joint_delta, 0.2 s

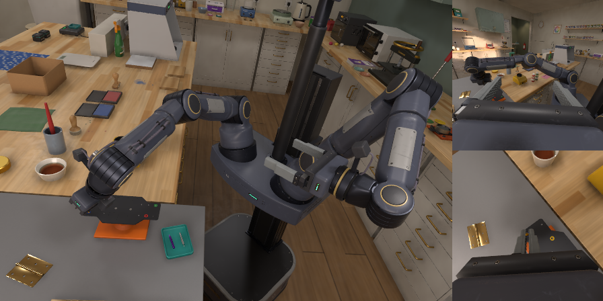R joints -17 74 13 26 -60 93 98, 686 -117 90, 14 -48 -87, -96 -28 0, 5. L joints 61 4 34 101 58 104 64, 358 216 341, 7 -100 -7, -100 -6 -3, 110. Torso joints 497. Camera 848 453 702, -62 -52 -59, -71 69 14

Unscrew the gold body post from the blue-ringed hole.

R499500500498499500497495
